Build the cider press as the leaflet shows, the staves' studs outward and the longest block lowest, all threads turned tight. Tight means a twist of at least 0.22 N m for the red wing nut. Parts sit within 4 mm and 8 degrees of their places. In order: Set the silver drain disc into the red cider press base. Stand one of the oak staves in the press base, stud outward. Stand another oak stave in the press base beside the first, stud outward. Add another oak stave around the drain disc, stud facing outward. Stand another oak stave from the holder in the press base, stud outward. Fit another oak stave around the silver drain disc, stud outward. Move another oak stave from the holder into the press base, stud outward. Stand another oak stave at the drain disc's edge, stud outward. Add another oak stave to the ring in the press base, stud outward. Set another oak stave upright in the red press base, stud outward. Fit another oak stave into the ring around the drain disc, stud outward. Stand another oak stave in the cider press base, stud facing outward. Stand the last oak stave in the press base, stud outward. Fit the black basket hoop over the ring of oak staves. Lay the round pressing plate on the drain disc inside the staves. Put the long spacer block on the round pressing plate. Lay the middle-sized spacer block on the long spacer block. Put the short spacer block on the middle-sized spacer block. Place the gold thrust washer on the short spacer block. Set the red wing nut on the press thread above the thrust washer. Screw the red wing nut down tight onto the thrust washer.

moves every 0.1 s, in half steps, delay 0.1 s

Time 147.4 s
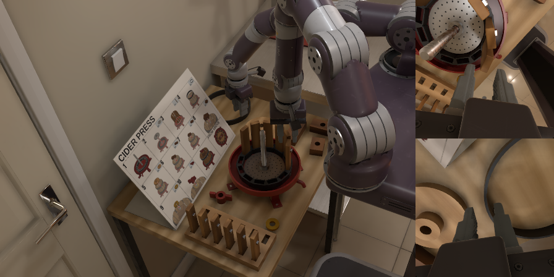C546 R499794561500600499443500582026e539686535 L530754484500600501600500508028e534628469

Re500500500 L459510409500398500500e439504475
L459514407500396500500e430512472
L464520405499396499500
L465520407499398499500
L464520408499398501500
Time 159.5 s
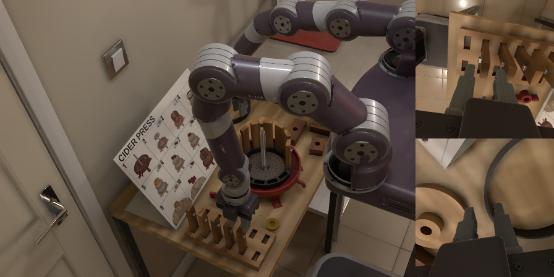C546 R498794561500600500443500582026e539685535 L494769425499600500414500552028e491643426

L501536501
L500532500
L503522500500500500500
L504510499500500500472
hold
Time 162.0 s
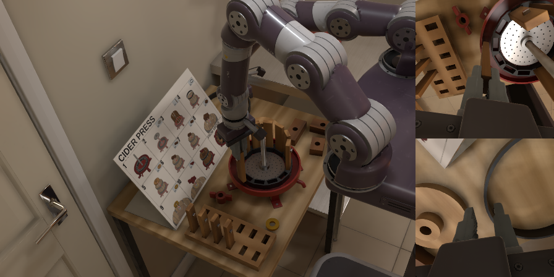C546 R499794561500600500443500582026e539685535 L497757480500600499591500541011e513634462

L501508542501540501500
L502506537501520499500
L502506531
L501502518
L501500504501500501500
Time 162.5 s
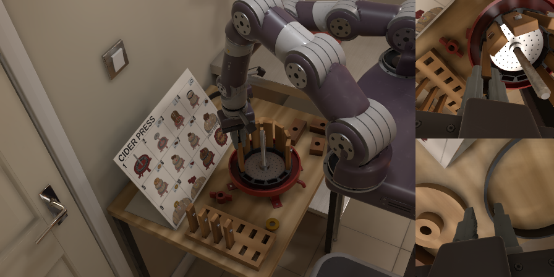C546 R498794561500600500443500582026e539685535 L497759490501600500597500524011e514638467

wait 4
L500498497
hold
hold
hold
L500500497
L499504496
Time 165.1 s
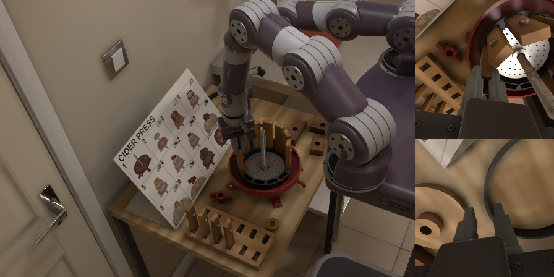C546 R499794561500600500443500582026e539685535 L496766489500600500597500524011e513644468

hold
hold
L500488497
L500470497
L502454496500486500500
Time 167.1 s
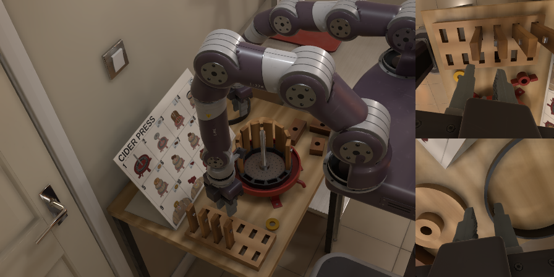C546 R498794561500600500443500582026e539685535 L485767435501600500423501563028e494640431

L501506477499478501500
L503502489500490500500
hold
hold
hold
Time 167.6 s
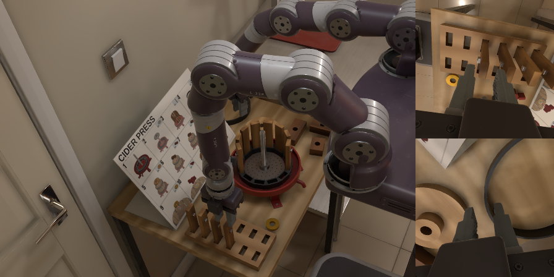C546 R498794561500600500443500582026e539685535 L485768431500600500414500551028e493641428

hold
hold
L504500502
L506500503
hold
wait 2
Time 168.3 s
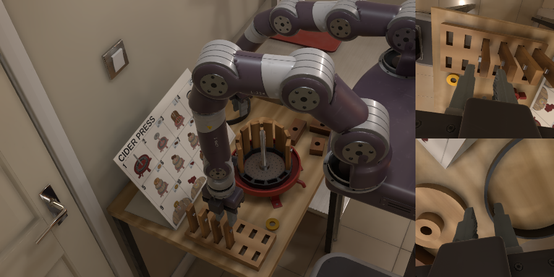C546 R498794561500600500443500582026e539685535 L485768431500600500414500551028e493641428

L503516497
L503532497
L501536499
L501532499
L503522500
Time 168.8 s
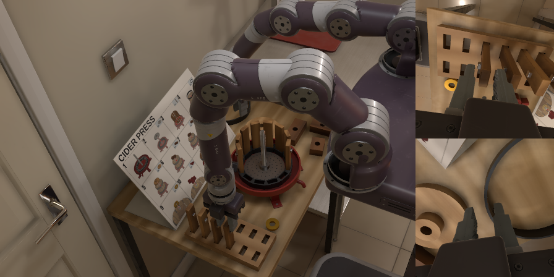C546 R498794561500600500443500582026e539685535 L485776431501600500414501551028e493649428

L503510500501500501472
hold
hold
hold
L501496499
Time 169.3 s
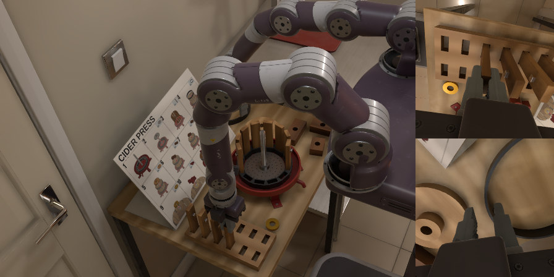C546 R498794561500600500443500582026e539685535 L485777431500600500414500551011e494651428

L503480500
L503460500500502500500
L504442504500506500500
L509432513500514500500
L516442537499542499500
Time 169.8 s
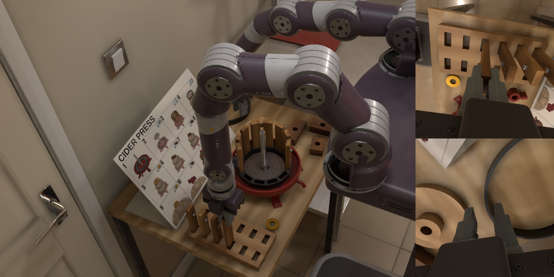C546 R498794561500600500443500582026e539685535 L486766432499600501417499556011e497639429

L522458562499572499500
L527468576499590499500
L530470585500598500500
L530478585500598500500
L530488585500598500500
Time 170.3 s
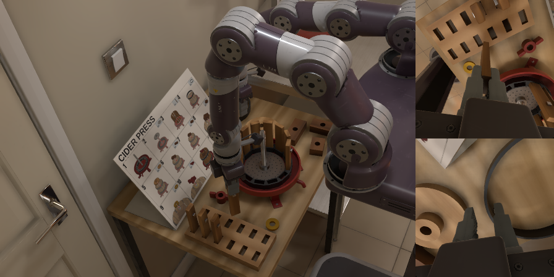C546 R498794561500600500443500582026e539685535 L492757452500600499482501598011e506632443

L528496583501596499500
L528500580501594499500
L527504573501586499500
L525506565500574500500
L518508552501556501500
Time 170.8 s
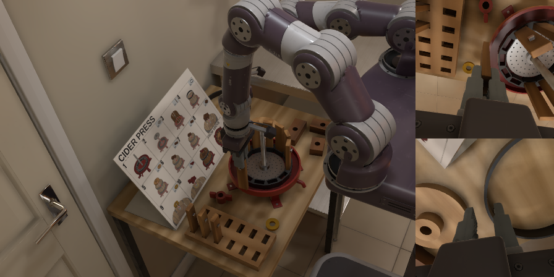C546 R498794561500600500443500582026e539685535 L499757472500600499559501580011e514634457

L516508537501536499500
L514506533501518499500
L510504529
L507502516
L503500506
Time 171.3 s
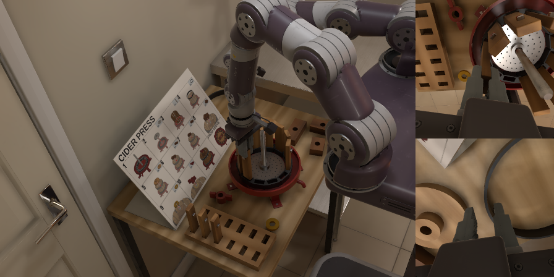C546 R498794561500600500443500582026e539685535 L501759481500600500572500569011e517636462

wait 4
L500498497
hold
L500498497
hold
hold
hold
L503500497
L502504496
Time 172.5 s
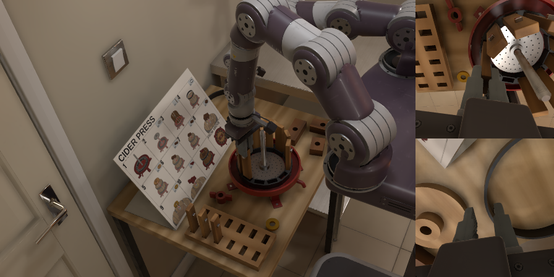C546 R498794561500600500443500582026e539685535 L501759481500600500572500569011e516636462

L500508497
L501510499
L501508499
L501508499
L501508499
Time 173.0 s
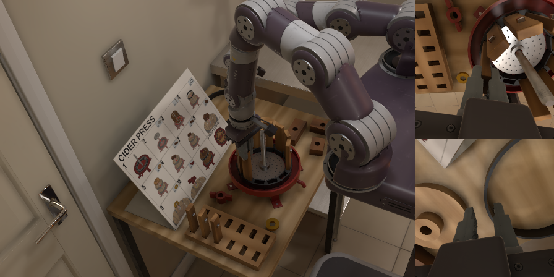C546 R498794561500600500443500582026e539685535 L501762481500600500572500569011e516639463

L501508499
L501508499
L500508497
L500508497
L501508499
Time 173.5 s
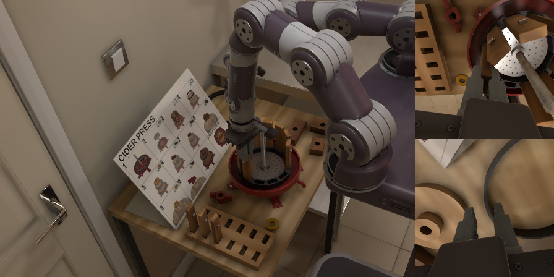C546 R498794561500600500443500582026e539685535 L501765481500600500572500569011e515641464

L503506497
L503502497
hold
hold
L501498499500500500517
hold
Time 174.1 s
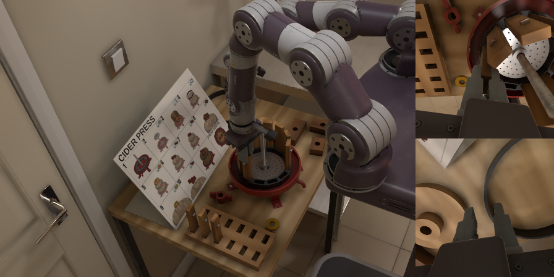C546 R498794561500600500443500582026e539685535 L501766481500600500572500569011e515642464

hold
hold
L500488497
L500466497
L499452493500484500500
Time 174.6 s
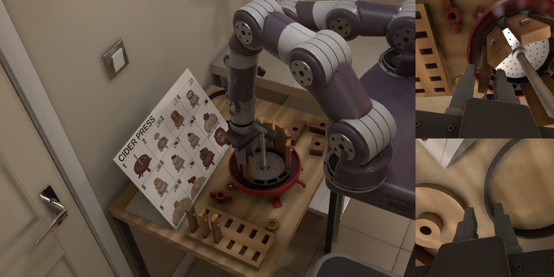C546 R498794561500600500443500582026e539685535 L501764481500600500572500569028e515639463

L493448484500456500500
L480466458500428500500
L462500426500408500500
L448524406500396500500
L446532398500392500500
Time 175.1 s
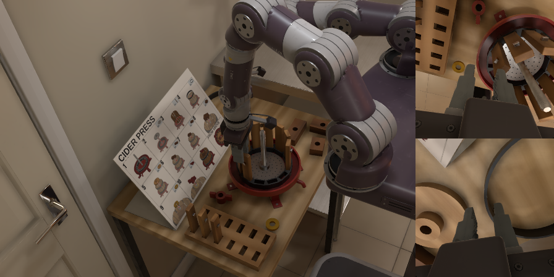C546 R499794561500600499443500582026e539686535 L495758470500600500522500598028e510635453

L446532395500392500500
L448530398500396500500
L454528406499404501500
L459524421499416501500
L470518438499436501500
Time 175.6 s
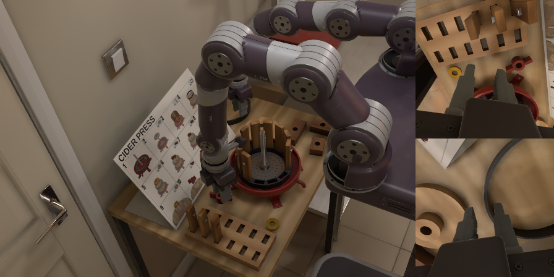C546 R498794561500600500443500582026e539685535 L481766444501600500433500574028e496641435

L479512457499456501500
L487506474499474501500
hold
hold
hold
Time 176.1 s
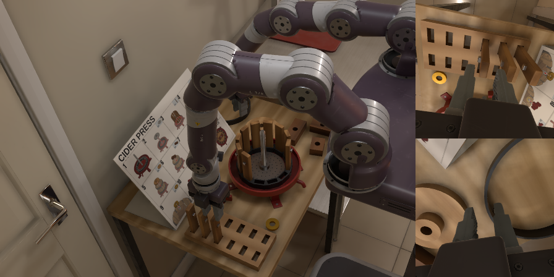C546 R498794561500600500443500582026e539685535 L476768436500600500414500551028e493643430

hold
hold
L503500500
hold
L503498500
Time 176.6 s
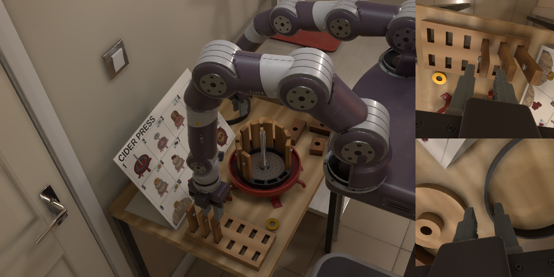C546 R498794561500600500443500582026e539685535 L477768436500600500415500552028e493643431

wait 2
L501514499
L501532499
L503538500
L501532499
L501520499
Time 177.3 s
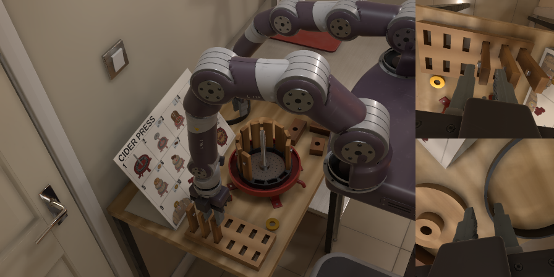C546 R498794561500600500443500582026e539685535 L477775436500600500415500552028e491650431

L503510500500498500472
hold
hold
hold
L501494499
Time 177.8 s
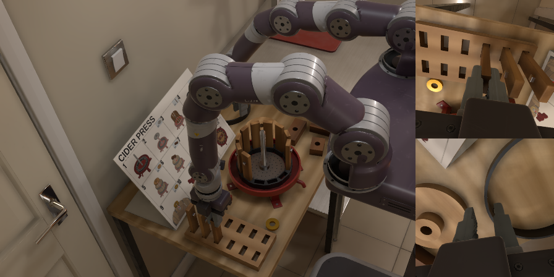C546 R498794561500600500443500582026e539685535 L477777436500600500414501551011e490651432

L501480499
L503462500501502501500
L507442504500506500500
L514430512500512500500
L533438535500536500500
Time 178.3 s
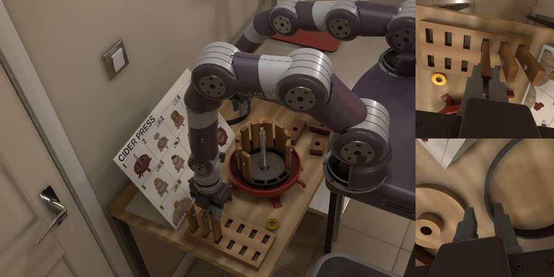C546 R498794561500600500443500582026e539685535 L478766437500600500417500555011e495641432

L553452560499564499500
L565462579499580499500
L572470586501588499500
L575482586501592499500
L572494583500588500500
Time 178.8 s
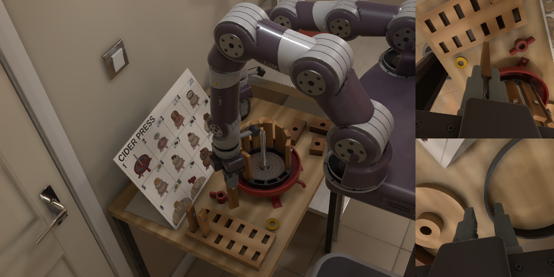C546 R498794561500600500443500582026e539686535 L494757457499600500473500596011e509632447

L564502574499578499500
L554506561500566497500
L542508548501546499500
L533508538503530500500
L527508529501516499500
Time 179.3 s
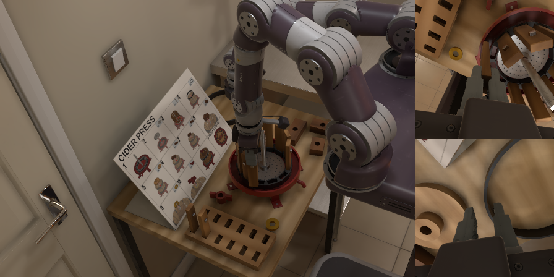C546 R498794561500600500443500582026e539685535 L507758473499600500525500597011e518633459

L522506523
L514502515
hold
hold
hold
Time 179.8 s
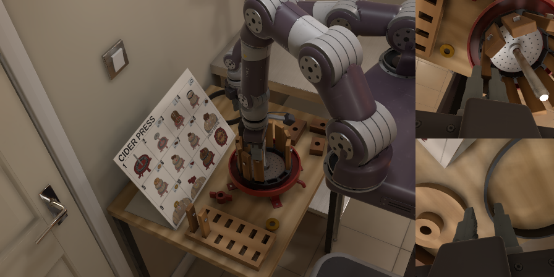C546 R499794561500600500443500582026e539685535 L510759476500600500528500596011e520634462

hold
hold
L502498496
hold
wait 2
L500502497
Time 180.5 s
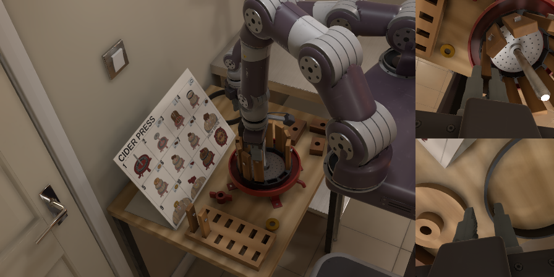C546 R499794561500600500443500582026e539685535 L510759476500600500528500596011e520634461

L499506496
L499508496
L500508497
L503508497
L503508497
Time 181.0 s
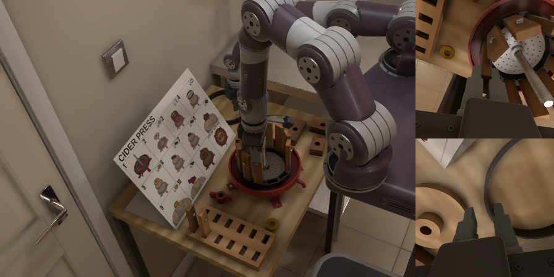C546 R498794561500600500443500582026e539685535 L509762476500600500528500596011e519636462

L501510499
L501510499
L501508499
L501508499
L501510499
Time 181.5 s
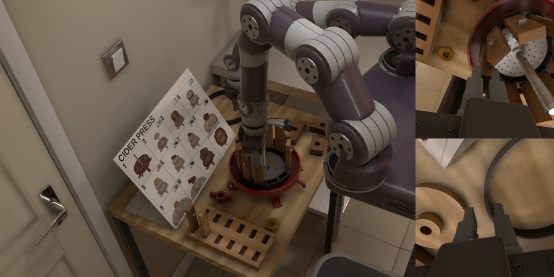C546 R498794561500600500443500582026e539685535 L509765476500600500528500596011e518639463

L502510496
L500506497
hold
L501498499
hold
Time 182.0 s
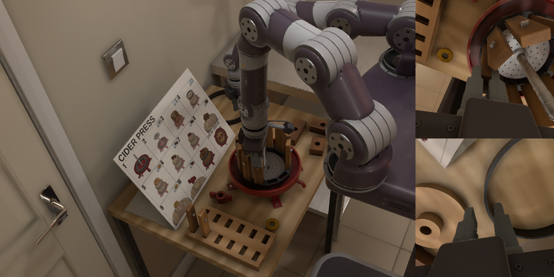C546 R498794561500600500443500582026e539685535 L509766476500600500528500596011e518640464

hold
L501498499500500500517
hold
hold
hold
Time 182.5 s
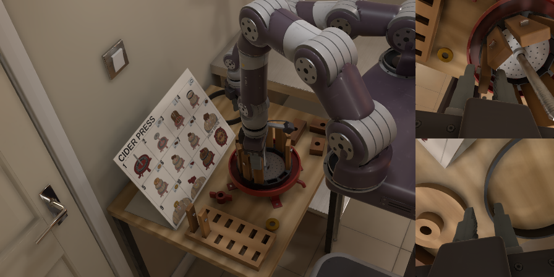C546 R498794561500600500443500582026e539685535 L509766476500600500528500596028e518640464

L500488497
L500470497
L496454493501488501500
L489446485500468500500
L466462466500448500500
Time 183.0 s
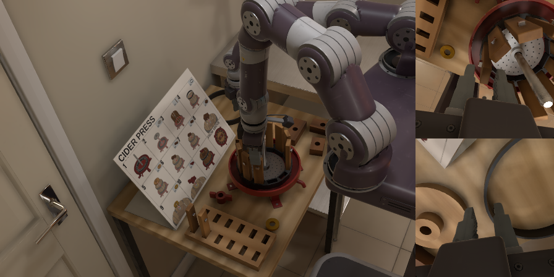C546 R499794561500600500443500582026e539685535 L508758475500600500517500599028e519633459

L435496443500434500500
L415522426500428500500
L407530420499424499500
L407532420499424501500
L412532421499424501500
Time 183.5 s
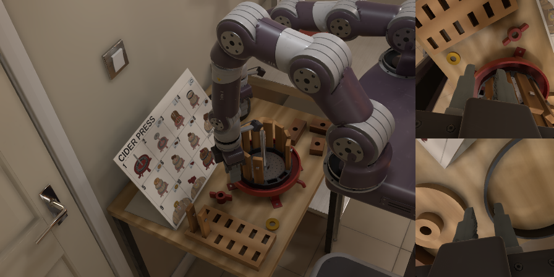C546 R498794561500600500443500582026e539685535 L486762457501600500453500588028e503637446

L420528426499430501500
L430524437499440501500
L445518450500454503500
L463512466500468503500
L478508479499480501500
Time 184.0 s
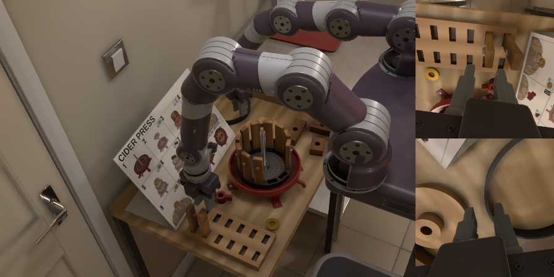C546 R498794561500600500443500582026e539685535 L469768442501600501416500554028e493645433

hold
hold
hold
hold
hold
L503498500
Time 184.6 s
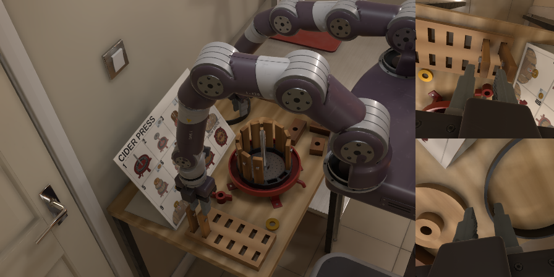C546 R498794561500600500443500582026e539685535 L468768441500600500414500551028e492646433

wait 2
L504516502
L503532503
L501538501
L501534499
L501522499
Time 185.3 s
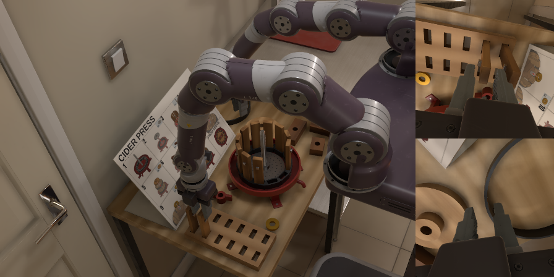C546 R498794561500600500443500582026e539685535 L468775442501600500414501551028e490652434

L501510499501500501472
hold
L503498500
hold
L501494499
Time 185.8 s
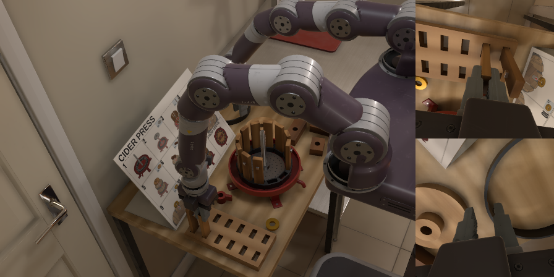C546 R498794561500600500443500582026e539685535 L468777442500600500414500551011e489654434

L501478499
L503458500
L513438505500504500500
L526428514499512499500
L558434530499524499500
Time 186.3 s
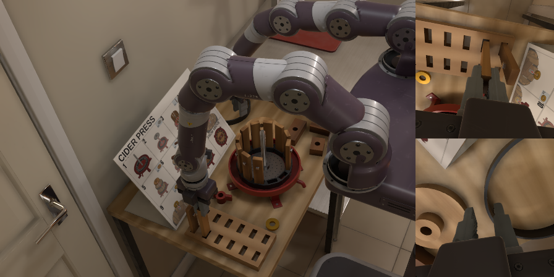C546 R498794561500600500443500582026e539685535 L470767442500600501415499553011e494643434

L588448547500536500500
L604464556500544500500
L610476559499548499500
L611488560500548497500
L610496559500548497500
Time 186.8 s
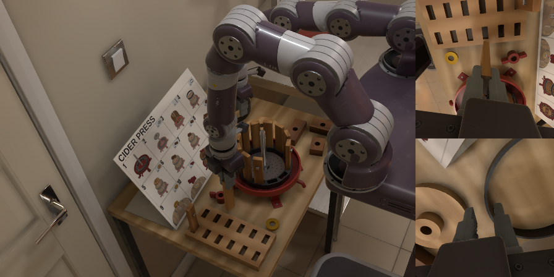C546 R499794561500600500443500582026e539685535 L493757456499600499440500580011e510631447

L604502556500546497500
L593504556501542499500
L573508549501532499500
L549510544500522500500
L528510539500512500500
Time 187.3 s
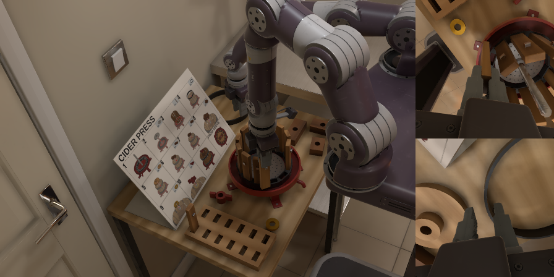C546 R499794561500600500443500582026e539686535 L516758470500600500472500596011e524632461

L516508532
L509504519
hold
hold
hold
